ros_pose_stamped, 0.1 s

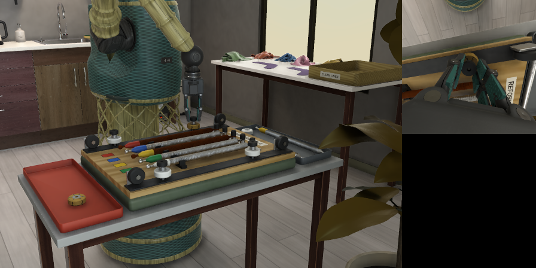R 561 -125 125, 1 0 -100, 55 83 1, 28. Base. Camera 1875 -1136 556, -75 60 -29, 62 78 -1
pose: {position: {x: 0.5607, y: -0.1255, z: 0.1248}, orientation: {x: 0.289, y: 0.957, z: 0.003, w: 0.004}}
gripper: {position: 0.0282}
base: {forward: 0.0000, left: 0.0000, turn_left: 0.000}

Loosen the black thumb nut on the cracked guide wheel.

pose: {position: {x: 0.5610, y: -0.1257, z: 0.1244}, orientation: {x: 0.069, y: 0.998, z: -0.004, w: -0.002}}
gripper: {position: 0.0000}
